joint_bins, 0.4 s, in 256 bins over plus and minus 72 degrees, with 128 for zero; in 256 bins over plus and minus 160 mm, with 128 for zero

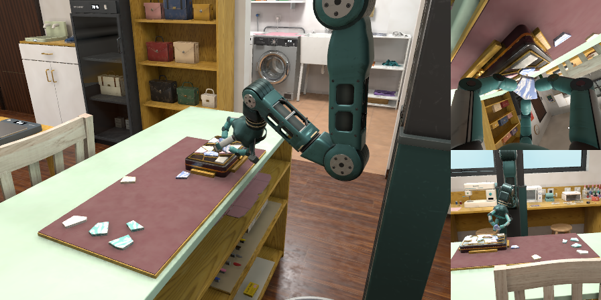R joints 5 -14 139 -23 -110 -24, 397 -84 96, 77 -18 -61, 63 38 68, 34, tips 0 -25 136, 22 13 136, -22 12 136. Torso joints 648. Base. Camera -40 799 506, 40 -83 -40, -90 -44 0

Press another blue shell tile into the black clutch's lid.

140 147 113 93 134 43 32 128 128 128 128 128 128 128 128 128 128 128 128 128
